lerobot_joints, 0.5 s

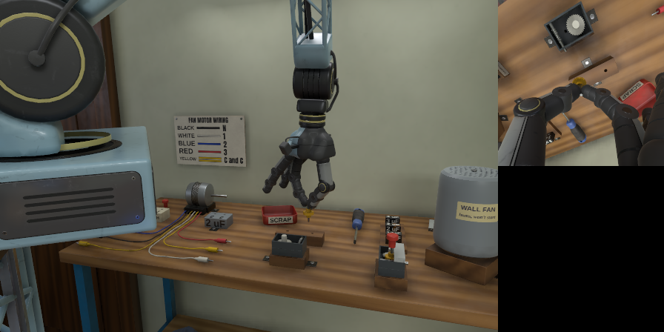R joints -9 39 24 120 -28 26 -61, 536 284 126, -3 5 -100, -42 91 6, 0, tips 0 -13 175, 30 112 167, 0 9 177, -30 112 166. Torso joints 645. Base. Camera 170 -516 403, 26 94 -21, 96 -27 -3
{"j1.pos": -8.8, "j2.pos": 39.3, "j3.pos": 24.5, "j4.pos": 120.3, "j5.pos": -28.0, "j6.pos": 25.6, "j7.pos": -61.0, "grip.pos": 0, "thumb_x.pos": 0.0, "thumb_y.pos": -12.6, "thumb_z.pos": 174.6, "index_x.pos": 30.3, "index_y.pos": 112.4, "index_z.pos": 166.8, "middle_x.pos": 0.0, "middle_y.pos": 9.5, "middle_z.pos": 177.2, "ring_x.pos": -30.3, "ring_y.pos": 112.4, "ring_z.pos": 165.7, "t1.pos": 645.1, "forward.pos": 0.0, "left.pos": 0.0, "turn_left.pos": 0.0}

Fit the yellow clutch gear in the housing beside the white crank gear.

{"j1.pos": -7.1, "j2.pos": 35.1, "j3.pos": 22.0, "j4.pos": 131.6, "j5.pos": -30.2, "j6.pos": 17.9, "j7.pos": -60.4, "grip.pos": 0, "thumb_x.pos": 0.0, "thumb_y.pos": 12.1, "thumb_z.pos": 161.9, "index_x.pos": 30.3, "index_y.pos": 98.8, "index_z.pos": 174.3, "middle_x.pos": 0.0, "middle_y.pos": -29.7, "middle_z.pos": 153.1, "ring_x.pos": -30.3, "ring_y.pos": 99.8, "ring_z.pos": 172.8, "t1.pos": 645.0, "forward.pos": 0.1, "left.pos": 0.0, "turn_left.pos": 0.0}
